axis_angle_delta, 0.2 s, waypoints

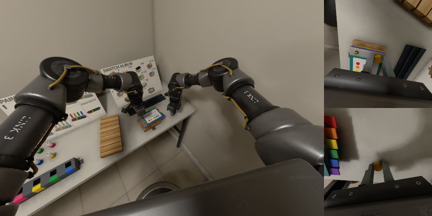R 603 -202 815, 0 -1 -100, 66 -75 0, 24. L 583 39 871, 0 0 -100, 92 39 0, 24. Base. Head -12 49. Camera 127 -16 1450, 65 -13 -75, -20 -98 0

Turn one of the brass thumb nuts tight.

right position: 0.0 0.0 0.0; rotation: 0.65 -0.42 0.63 0.1; gripper: 1.8
left position: 0.0 0.0 -0.1; rotation: 0.00 0.00 -1.00 28.5; gripper: 0.0
